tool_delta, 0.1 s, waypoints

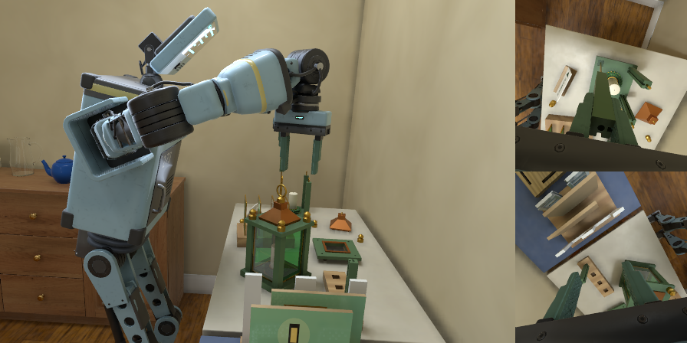R 99 177 793, 1 100 0, -92 1 39, 56. L 137 287 1760, 0 100 0, 100 0 -3, 22. Base. Camera 622, 1 24 97, 100 -5 0

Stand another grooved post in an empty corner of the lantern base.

R500500500500500500500 L500500570500500500479 B500500500
